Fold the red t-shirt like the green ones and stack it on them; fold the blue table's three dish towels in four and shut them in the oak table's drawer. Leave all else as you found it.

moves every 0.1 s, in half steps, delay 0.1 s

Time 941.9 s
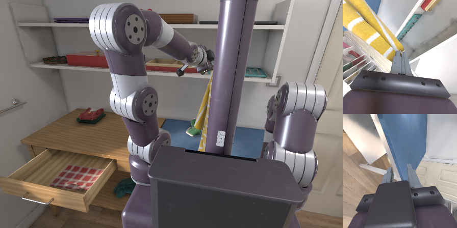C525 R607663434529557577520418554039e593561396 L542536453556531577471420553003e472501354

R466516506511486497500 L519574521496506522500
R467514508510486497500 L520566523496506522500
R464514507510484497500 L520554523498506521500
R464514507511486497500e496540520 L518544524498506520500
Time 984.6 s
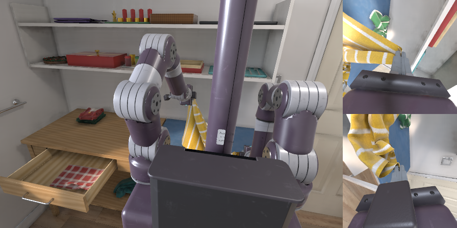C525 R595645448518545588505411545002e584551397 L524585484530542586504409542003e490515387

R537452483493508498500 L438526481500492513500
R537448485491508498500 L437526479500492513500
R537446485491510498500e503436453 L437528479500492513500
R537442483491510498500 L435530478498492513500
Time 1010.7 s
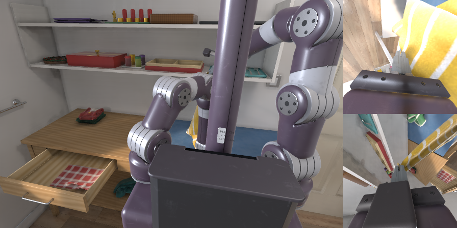C525 R545549466479553582491582444002e574497354 L561661447543579544518445581002e528548414

hold
hold
hold
hold
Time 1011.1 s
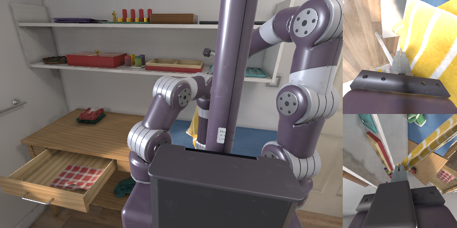C525 R545549466479553582491582444002e574497354 L561661447543579544518445581002e528548414

hold
hold
hold
R499500502 L499498496
R508514533501502498500 L495496483496502501500
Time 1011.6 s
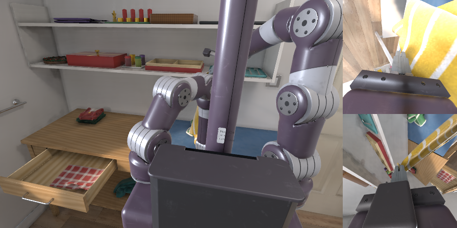C525 R545549466479553582491582444002e574497354 L561661447543579544518445581002e528548414

R518530566503504495500 L492496467492502502500
R522538581503506495500 L490494461493500504500
R526538580503506495500 L491492463493500504500
R526536572503506495500 L491490463491502505500
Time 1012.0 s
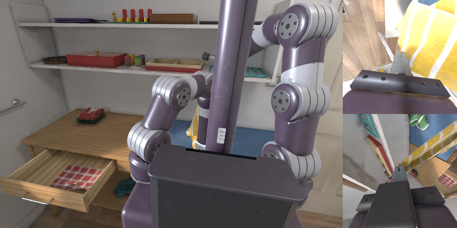C525 R548554478482553583492583445002e571499366 L559660442542581541520448583002e529545412

R525532563503506495500 L492488465491502505500
R525530555503504495500 L493486469491502505500
R523528549503504497500 L494484473493500504500
R523526541501504498500 L493484477493500504500
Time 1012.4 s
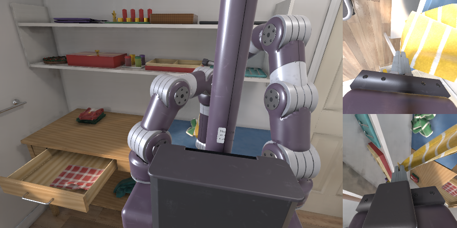C525 R553562493487553583492583445002e570504381 L558658435540585535522454586002e528541409

R522522533501504498500 L494484481493500506500
R518518520 L495484485493500506500
R517516509502502499500 L497482490493500506500
R518512499500504500500 L489480497
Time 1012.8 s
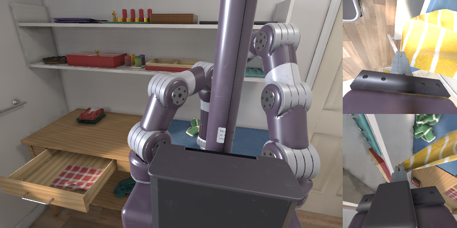C525 R557567501490553584492584446002e571508389 L557655431536588531524459588002e528536406

R522510491500504500500 L478478503501498502500
R529506485500504500500 L461476510504496501500
R538506482499506498500 L445474512505496503500
R546506478499506496500 L432472516506496505500
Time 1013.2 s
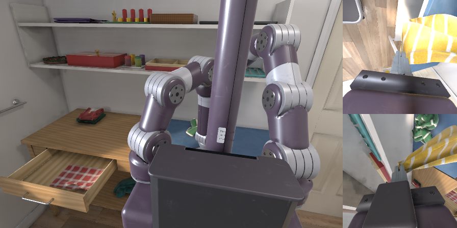C525 R562570500493553584491584446002e572508388 L552650431534589531523460589002e523531405

R551504474499506496500 L420470518509496508500
R555504473499506496500 L412466520509494510500
R558504470498508494500 L411464523509494510500
R559506468496508495500 L411464523510494512500
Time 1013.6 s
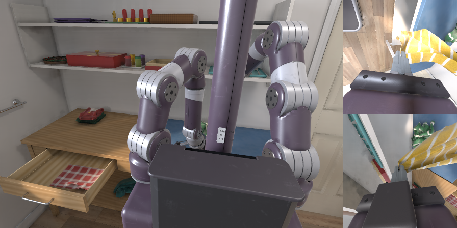C525 R572571495498554584491584446002e575506385 L536644435530588537522456587002e512525406

R557504468498508494500 L415464522510494512500
R555506469498508494500 L422464519508494512500
R550508466496508495500 L432462516505492511500
R547510463494508495500 L444460515507494508500
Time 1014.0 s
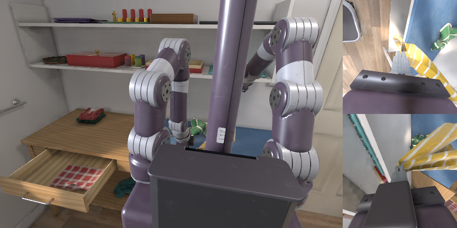C525 R583573490504555583491583445002e577504381 L520637439523588542523453585002e500518404

R544512460491506497500 L450458515507496508500
R540516452489506497500 L456456520507496508500
R540518446487508498500 L459454523507494508500
R538520438487508500500 L460452527506494507500
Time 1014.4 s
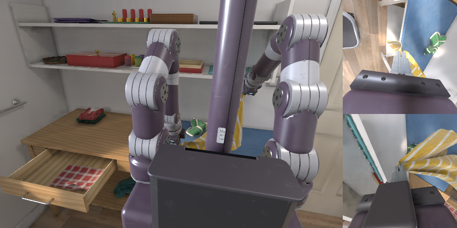C525 R593576481510560579490580441002e579503377 L507628443516587547522450584002e492511398

R536522433487506500500 L462452528504496507500
R535524429487506498500 L464450527504496507500
R532524428487506498500 L469448528506496507500
R529526424487506500500 L471448528
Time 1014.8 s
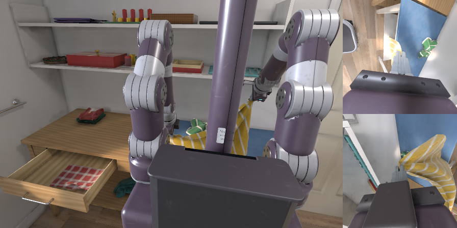C525 R600580469515566574488575435002e580500370 L500619448511586550522449583002e487506390

R527526423485506500500e501498481 L473450527504498505500e490478480
R524524426485506500500 L474450525504496505500
R522524427485506500500e492510454 L477452521505496503500e497490490
R519524425484506501500e491510457 L480452518505498503500e495478485
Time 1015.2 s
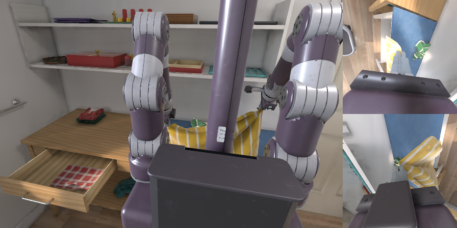C525 R606586453519572567486569429002e580498363 L495608454507585552522447582002e485502385

R515522426484504501500e491502463 L482454516e495480485
R512518429484500501500e497498484 L485456513503500503500e496482487
R509518434484500501500e492498475 L486462510503498503500e496492480
R506512452488500502500 L490470509
